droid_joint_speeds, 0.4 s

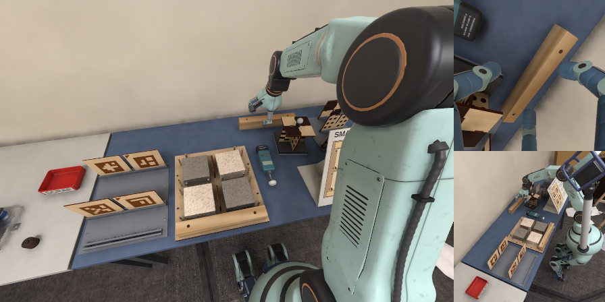R joints 7 17 93 5 42 -7, 561 -64 163, 31 -1 -95, 95 -5 31, 71, tips 0 -44 146, 38 22 146, -38 22 146. Torso joints 212. Base. Head -12 53. Camera 49 195 627, 60 -12 -79, -20 -98 0

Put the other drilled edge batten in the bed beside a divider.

[0.19, 0.76, -1.28, 0.00, 0.82, -0.13, 0.49, 0.000, 0.000, 0.000, 0.000, 0.000, 0.000, 0.000, 0.000, 0.000, 0.000, 0.000, 0.000, 0.000, 0.00, 0.00]
